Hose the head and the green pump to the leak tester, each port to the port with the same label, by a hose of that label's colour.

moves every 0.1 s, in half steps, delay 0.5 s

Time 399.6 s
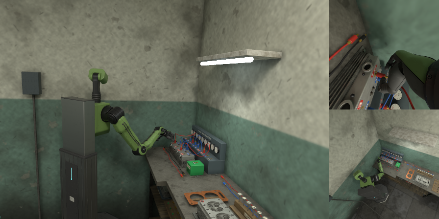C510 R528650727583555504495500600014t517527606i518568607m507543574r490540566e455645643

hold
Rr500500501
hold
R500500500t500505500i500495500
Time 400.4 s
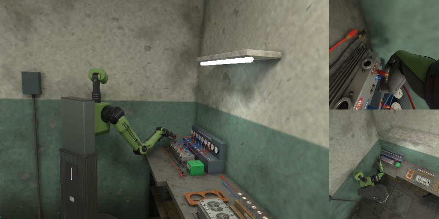C510 R532650727584554503496500600014t517527606i518568607m507543574r490540566e457644643

Rt500502500i500495500
Rt500503500i500500501
Rt500501500i500499500
Rt501510495i502489494m500500499r500500498
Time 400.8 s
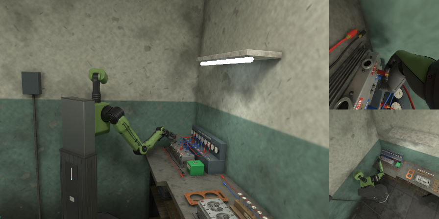C510 R532650727584554503496500600006t517531606i518562608m507543574r490540566e457644643

Rt503520488i505479486m500500497r500500497
Rt504527481i506474479m500500497r500500497
Ri506475480m500500497r500500497
Rm500500497r500500497
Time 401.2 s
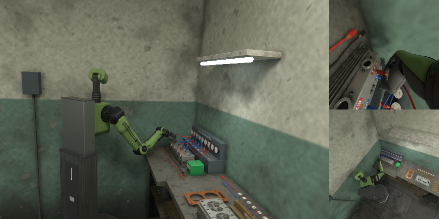C510 R532650727584554503496500600003t517533606i518560609m507543574r490540566e457644643

Ri506474480m500500497r500500497
Rt504526482m500500497r500500497
hold
Ri507473478m500500497r500501497
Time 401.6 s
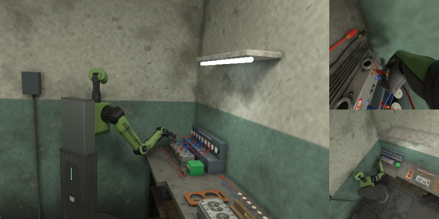C510 R532650727584554503496500600000t518535605i518558608m507543571r490540563e457644643

hold
hold
Rt504526481m500501498r500501499
hold
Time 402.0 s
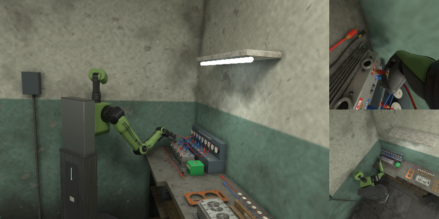C510 R532650727584554503496500600000t517536605i518558608m507543567r490540559e457644643

hold
Rm500501499r500501499
hold
hold
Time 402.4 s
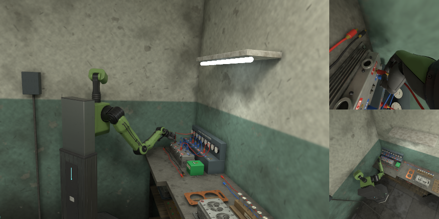C510 R532650727584554503496500600000t517536605i518558608m507543565r490541557e457644643

R501502497
R501504497
R501510497504500500500
R501514497507500502500
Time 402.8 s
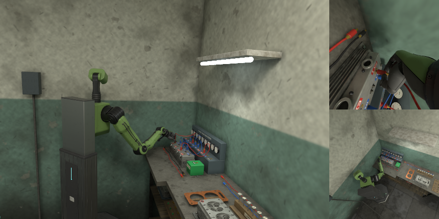C510 R532650727584554503496500600000t517536605i518558608m507545563r490543556e457644643

R500520496509502501500
R500526496511500500500
R502530495511500500500
R504534494510502503500
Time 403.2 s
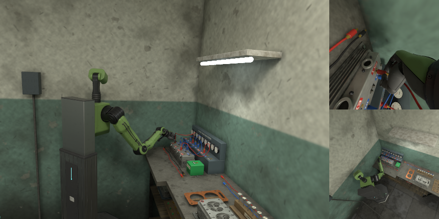C510 R532650727584554503496500600000t517537605i518558608m507545563r490543556e457644643

R507538495508502503500
R506540493506500504500
R503534492508500503500
R501532491510500503500
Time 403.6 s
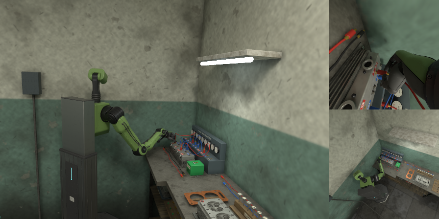C510 R531651727585553508496491600000t515537605i518559608m507545563r490543556e456646640

R500534494
R502534493
R505534496488500503500
R510534498479500502500
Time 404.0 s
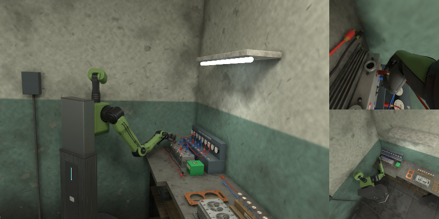C510 R532653727584552512497483599000t513538604i518559608m507545563r490543556e455646637

hold
R507534495494500502500
hold
Rt509523483i507471480
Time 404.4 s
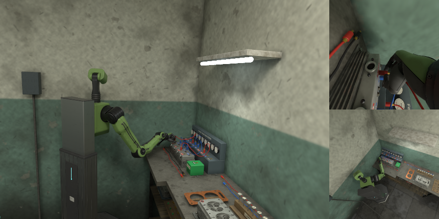C510 R531653727584552514497478598000t512539604i518560608m507545563r490543556e455647637

hold
hold
hold
hold
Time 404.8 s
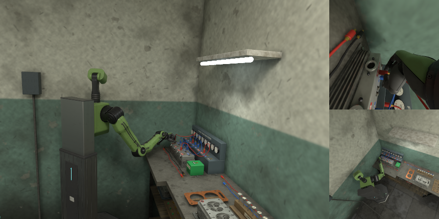C510 R532653727585552512496483599000t512539604i518560607m507545563r490543555e455646638

hold
hold
R505522496486500503500
R504512499477500503500
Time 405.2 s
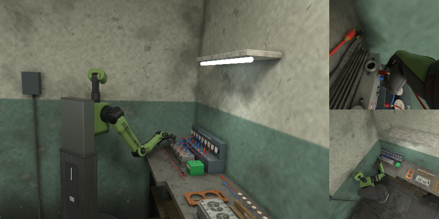C510 R532653727585552512496483599000t512538604i518560607m507545563r490543555e455646638

R503504501475500501500
R501498502479498502500
R500494500486500501500
R502494499
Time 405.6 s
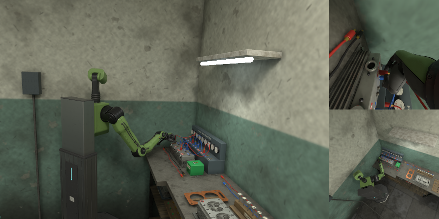C510 R532653727585552512497484599000t512539604i518560607m507545563r490543555e456646638

hold
hold
hold
hold
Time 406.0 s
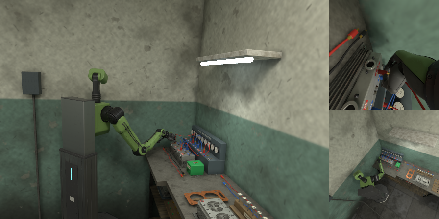C510 R532653727584554504496498600000t515538605i518559607m507545563r490543555e456645642

hold
hold
Rt504522484i506474482
Rt502511494i503487494
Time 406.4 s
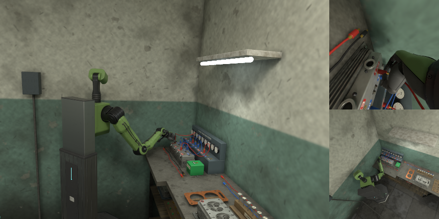C510 R532652727584555503496500600000t516538605i518559608m507545563r490543555e457644643

Rt500499500i500499500
Rt499498500i498501500
Rt499498500i497502499
Rt499497500i499503499
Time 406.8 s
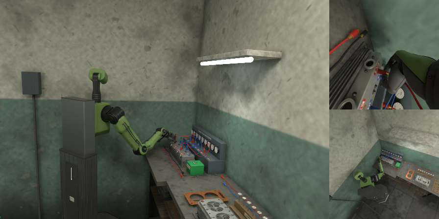C510 R532652727584555503496500600000t517538605i518559608m507545563r490543555e457644643

Rt499491501i499507499m500499504r500499503
R498500501t500492501i499507499m500499506r500499505
Ri499503500m500500506r500499506
Rm499500506r500499506
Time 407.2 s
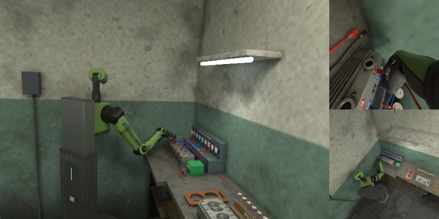C510 R532652727584554503496500600003t517535605i518562608m507545563r490543555e457644643

Rm499500505r500499505
R496498500m500499504r500499504
R489496500500498500500
R478488500r500500502
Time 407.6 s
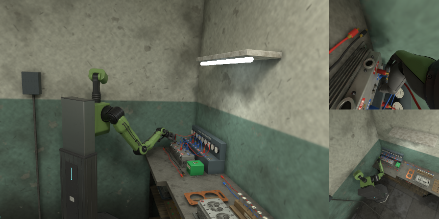C510 R532652727584555503496500600015t517526606i517568607m507544568r490542560e457644643

R468478500501498502500t500498500i500502500r500500501
R460466501505500507500t499491501i499509500
R455464501508504514500r500500499
R455478501515512526500t499495500
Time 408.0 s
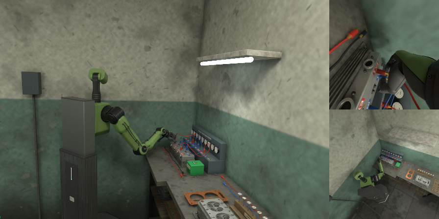C510 R531651727584555504496500600014t517526606i517568608m506543574r490540566e456644643

R454498503522520539500
R455518505527526547500
R458530504528530549500
R461538500527532547500
